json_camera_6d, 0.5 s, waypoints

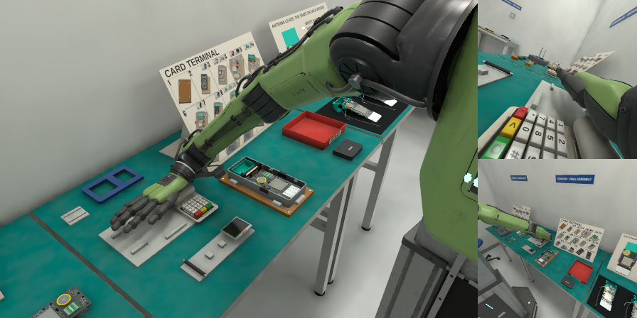R -190 168 867, -20 97 10, -61 -5 -79, 28, tips 55 104 74, 26 141 101, 5 153 102, -18 144 97. Base. Camera 1443, 0 -82 -57
{"arm": {"position": [-0.190, 0.168, 0.867], "rotation": [0.763, 0.218, -0.608, -0.614, -0.048, -0.788], "gripper": 0.028, "thumb": [0.055, 0.104, 0.074], "index": [0.026, 0.141, 0.101], "middle": [0.005, 0.153, 0.102], "ring": [-0.018, 0.144, 0.097]}, "base": [0.000, 0.000, 0.000]}

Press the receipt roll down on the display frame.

{"arm": {"position": [-0.190, 0.170, 0.867], "rotation": [0.761, 0.221, -0.610, -0.615, -0.053, -0.787], "gripper": 0.028, "thumb": [0.055, 0.104, 0.074], "index": [0.027, 0.143, 0.097], "middle": [0.005, 0.153, 0.102], "ring": [-0.018, 0.144, 0.097]}, "base": [0.000, 0.000, 0.000]}
